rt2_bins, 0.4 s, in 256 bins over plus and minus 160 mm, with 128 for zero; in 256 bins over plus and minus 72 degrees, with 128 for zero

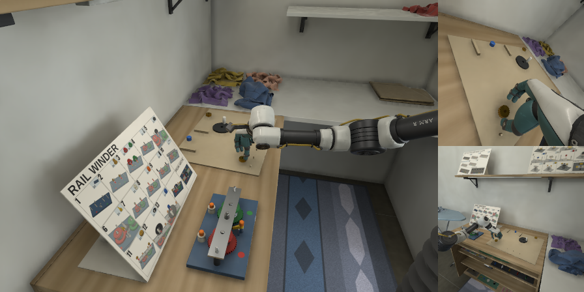R 407 -677 47, 0 0 -100, 10 -100 0, 43, tips 15 18 124, 23 75 126, 6 76 125, -10 40 67, -22 39 59. Base. Camera 684 162 642, -18 -82 -54, -98 21 0

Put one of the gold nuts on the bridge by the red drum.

0 127 128 123 128 128 127 162 128 133 127 128 126 127 128 127 127 128 128 127 128 128 128 128 128 128
